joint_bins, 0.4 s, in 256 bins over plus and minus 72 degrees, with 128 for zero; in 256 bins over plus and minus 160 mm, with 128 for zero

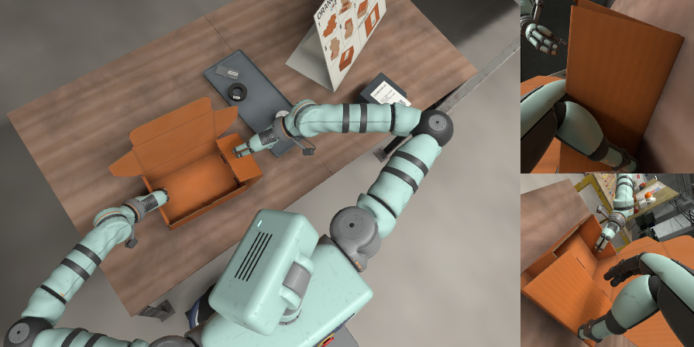R joints 79 98 -71 131 124 -35 -37, 432 -203 142, 28 12 -95, 17 97 17, 66, tips 12 0 105, 18 78 106, 4 79 105. L joints 67 61 -70 112 94 -23 -49, 495 54 29, 48 -30 -82, 19 95 -24, 22, tips 10 5 104, 16 -30 96, 4 -28 101. Torso joints 179. Base. Camera 119 131 1179, 22 -29 -93, -57 -81 12

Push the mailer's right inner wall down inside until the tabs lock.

121 128 130 124 145 130 109 207 128 128 128 128 128 128 128 128 128 128 128 128 128 128 128 129 61 128 128 128 128 128 128 128 128 128 128 128 128 128
